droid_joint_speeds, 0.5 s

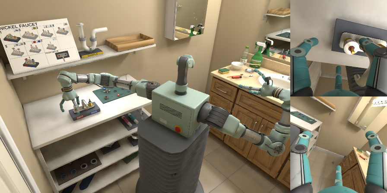R joints 42 45 19 116 -91 101 -134, 398 -249 293, 29 95 -9, 95 -30 -4, 142, tips 0 -82 147, 71 41 147, -71 41 147. L joints 96 102 62 73 -25 -144 90, -320 628 83, 0 0 -100, 89 45 0, 115, tips 0 66 147, 57 -33 147, -56 -33 147. Torso joints 247. Base. Camera -793 -466 861, 63 56 -54, 66 -75 -1

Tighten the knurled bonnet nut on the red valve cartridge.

[0.00, 0.00, 0.00, 0.00, 0.00, 0.00, 0.00, 0.00, 0.000, 0.000, 0.000, 0.000, 0.000, 0.000, 0.000, 0.000, 0.000, -0.01, 0.04, 0.00, 0.01, 0.01, -0.01, -0.04, 0.19, 0.000, 0.000, 0.000, 0.000, 0.000, 0.000, 0.000, 0.000, 0.000, 0.000, 0.000, 0.000, 0.000]
